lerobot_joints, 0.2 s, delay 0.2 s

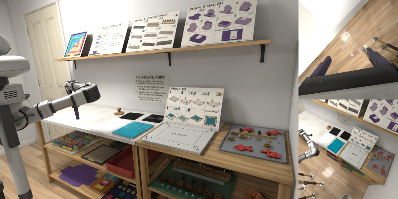R joints 48 101 -82 118 -76 91 -73, 652 91 941, 0 1 -100, -59 -81 0, 110. Torso joints 592. Base. Camera -223 -1004 1326, 85 47 -23, 47 -88 -7
{"j1.pos": 48.1, "j2.pos": 101.4, "j3.pos": -82.5, "j4.pos": 117.8, "j5.pos": -76.2, "j6.pos": 90.9, "j7.pos": -73.0, "grip.pos": 100, "t1.pos": 592.2, "forward.pos": 0.0, "left.pos": 0.0, "turn_left.pos": 0.0}

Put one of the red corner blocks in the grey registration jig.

{"j1.pos": 48.1, "j2.pos": 101.4, "j3.pos": -82.5, "j4.pos": 117.8, "j5.pos": -76.3, "j6.pos": 90.9, "j7.pos": -73.2, "grip.pos": 100, "t1.pos": 592.2, "forward.pos": 4.5, "left.pos": -2.5, "turn_left.pos": -0.6}
